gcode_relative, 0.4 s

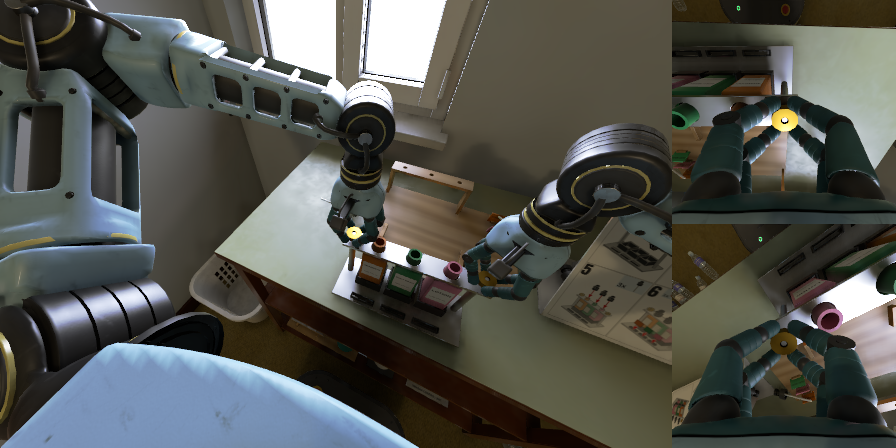R 391 -118 155, 0 0 -100, 47 88 0, 7, tips 19 -12 131, 19 12 131, -19 11 131, -19 -12 131. L 380 121 156, 0 0 -100, -2 100 0, 6, tips 19 11 131, 19 -11 131, -19 -11 131, -19 14 132. Base. Camera 122 34 508, 57 28 -77, 44 -90 0

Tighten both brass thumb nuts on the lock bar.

T1 G91 G1 X0.0 Y0.0 Z0.0 A0.0 B0.0 C0.0 S0.0
T1 M100 (thumb) 0.0 3.2 -1.5
T1 M100 (index) 0.0 -4.9 -2.3
T1 M100 (middle) 0.0 -4.6 -1.5
T1 M100 (ring) 0.0 3.7 -1.4
T2 G91 G1 X0.0 Y0.0 Z0.0 A0.0 B0.0 C0.0 S0.4
T2 M100 (thumb) 0.1 -2.7 -1.6
T2 M100 (index) 0.0 4.3 -1.7
T2 M100 (middle) 0.0 4.7 -2.5
T2 M100 (ring) 0.0 -3.8 -2.3
